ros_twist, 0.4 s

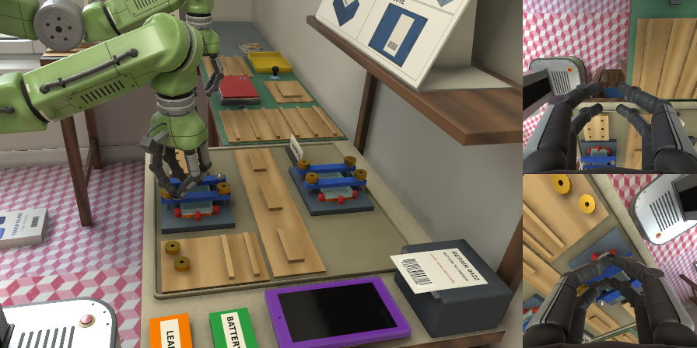R 432 -153 81, 4 4 -100, -82 57 0, 1, tips 19 -6 147, 18 12 147, -18 6 147, -18 -6 147. L 500 217 121, 0 0 -100, 100 -4 0, 21, tips 19 19 147, 18 -18 146, -18 -18 146, -18 18 146. Base. Camera 409 -824 512, 21 83 -52, 98 -21 5

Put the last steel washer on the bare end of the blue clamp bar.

right_twist: {linear: {x: -0.036, y: 0.173, z: -0.007}, angular: {x: 0.00, y: -0.01, z: 0.02}}
right_gripper: {position: 0.000}
right_thumb: {thumb_x: 0.000, thumb_y: 0.000, thumb_z: 0.000}
right_index: {index_x: 0.000, index_y: 0.000, index_z: 0.000}
right_middle: {middle_x: 0.000, middle_y: 0.000, middle_z: 0.000}
right_ring: {ring_x: 0.000, ring_y: 0.000, ring_z: 0.000}
left_twist: {linear: {x: 0.000, y: 0.000, z: 0.000}, angular: {x: 0.00, y: 0.00, z: 0.00}}
left_gripper: {position: 0.021}
left_thumb: {thumb_x: 0.000, thumb_y: 0.000, thumb_z: 0.000}
left_index: {index_x: 0.000, index_y: 0.000, index_z: 0.000}
left_middle: {middle_x: 0.000, middle_y: 0.000, middle_z: 0.000}
left_ring: {ring_x: 0.000, ring_y: 0.000, ring_z: 0.000}
cmd_vel: {linear: {x: 0.000, y: 0.000}, angular: {z: 0.000}}
